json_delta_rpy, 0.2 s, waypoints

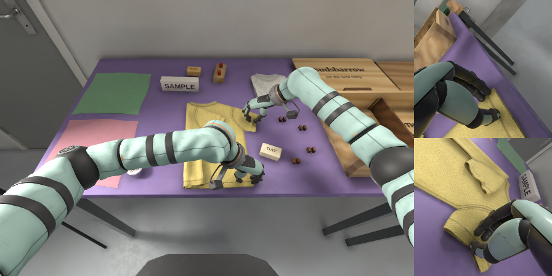R 600 -164 12, 1 0 -100, 34 94 0, 9, tips 14 31 103, 18 51 104, 3 53 104. L 371 -113 14, 0 0 -100, -4 100 0, 22, tips 13 -22 104, 18 -57 105, 3 -57 106. Base. Head 0 45. Camera 151 0 516, 59 0 -81, 0 -100 0

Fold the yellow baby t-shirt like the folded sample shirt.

{"right": {"position": {"x": 0.0, "y": -0.2, "z": -3.1}, "rotation": {"roll": -0.1, "pitch": 0.1, "yaw": 0.0}, "grip": 0.10, "thumb": {"thumb_x": 0.0, "thumb_y": 3.0, "thumb_z": -0.6}, "index": {"index_x": 0.0, "index_y": -2.5, "index_z": 0.0}, "middle": {"middle_x": 0.0, "middle_y": -2.5, "middle_z": 0.6}}, "left": {"position": {"x": 0.2, "y": 0.1, "z": -1.6}, "grip": 0.20, "thumb": {"thumb_x": 0.0, "thumb_y": -4.0, "thumb_z": 0.0}, "index": {"index_x": 0.0, "index_y": 4.5, "index_z": 0.0}, "middle": {"middle_x": 0.0, "middle_y": 4.5, "middle_z": 0.0}}, "base": {"forward": 0.0, "left": -0.1, "turn_left": 0.0}, "head": {"pan": 0.1, "tilt": 0.0}}
